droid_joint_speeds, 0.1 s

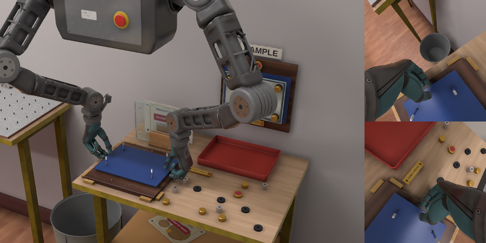R joints -26 41 -54 111 0 -61 154, 89 -124 43, 1 64 -77, -1 -77 -64, 16, tips 15 31 124, 23 62 125, 6 63 125, -10 40 66. L joints -50 14 -20 112 -5 -60 115, 91 137 42, 0 -64 -77, -1 -77 64, 18, tips 15 -31 125, 23 -62 125, 7 -66 125, -10 -40 66. Torso joints 611. Base. Camera -1231 -764 1025, 80 36 -47, 42 -91 1

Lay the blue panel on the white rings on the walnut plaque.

[0.00, 0.00, 0.00, 0.00, 0.00, 0.00, 0.00, 0.84, 0.000, 0.000, 0.000, 0.000, 0.000, 0.000, 0.000, 0.000, 0.000, 0.000, 0.000, 0.000, -0.02, 0.01, 0.01, 0.01, 0.01, 0.01, 0.00, 0.82, 0.000, 0.000, 0.000, 0.000, 0.000, 0.000, -0.002, 0.027, 0.002, 0.000, 0.000, 0.000, 0.000, 0.000, 0.000, 0.00]
